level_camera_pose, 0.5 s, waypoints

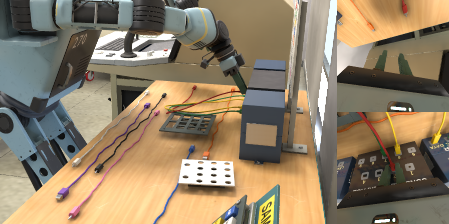R 253 416 1434, 48 87 -11, 24 0 97, 15. L 152 351 1834, 39 86 33, -65 0 76, 32. Base. Camera 528, 0 33 94, 100 0 0
R563604608548587489524500597015 L538588709539586533435500576032 B500500500

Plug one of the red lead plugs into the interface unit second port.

R563604608549587489523500597026 L538588708
